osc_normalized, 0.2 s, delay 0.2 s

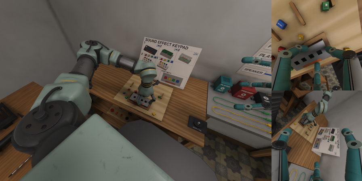R 478 -107 341, 6 87 -49, 90 16 40, 142, tips 0 -82 147, 71 41 147, -71 41 147. L 411 217 43, -1 -1 -100, 17 -98 1, 57, tips 0 36 146, 33 -17 146, -33 -17 146. Base. Camera 87 46 570, 51 39 -76, 60 -80 0

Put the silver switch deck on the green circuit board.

[0.000, 0.000, 0.000, 0.000, 0.000, 0.000, -1.00, 0.000, 0.000, 0.000, 0.000, 0.000, 0.000, 0.000, 0.000, 0.000, 0.000, 0.000, 0.000, 0.000, 0.000, 0.000, 0.00, 0.000, 0.000, 0.000, 0.000, 0.000, 0.000, -0.006, -0.005, -0.001, 0.000, 0.000, 0.000]
